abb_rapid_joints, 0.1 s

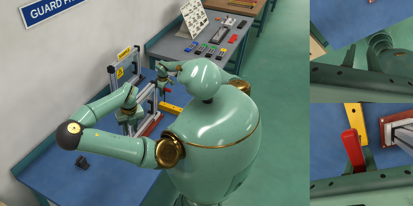R joints 85 33 -100 54 -112 85 -19, 598 -313 122, 1 0 -100, -28 96 0, 17. L joints 138 51 -110 139 -93 97 -150, 299 188 370, 0 0 -100, -37 -93 0, 28. Torso joints 356. Base. Camera -330 645 1201, 54 -52 -66, -70 -72 -1
T_ROB_R: MoveAbsJ [85.4,32.7,-100.5,53.7,-112.4,84.5,-19.3], vmax, fine, tool0;
T_ROB_R: g_MoveTo 17.4;
T_ROB_L: MoveAbsJ [137.6,50.8,-110.3,138.7,-92.5,96.5,-150.1], vmax, fine, tool0;
T_ROB_L: g_MoveTo 27.6;
Set_torso [356.4];
Set_base [0.0,0.0,0.0];

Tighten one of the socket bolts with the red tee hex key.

T_ROB_R: MoveAbsJ [87.2,36.2,-101.1,60.3,-113.1,85.3,-20.1], vmax, fine, tool0;
T_ROB_R: g_MoveTo 0.0;
T_ROB_L: MoveAbsJ [137.6,50.8,-110.2,138.8,-92.5,96.5,-150.0], vmax, fine, tool0;
Set_base [0.0,0.2,0.0];
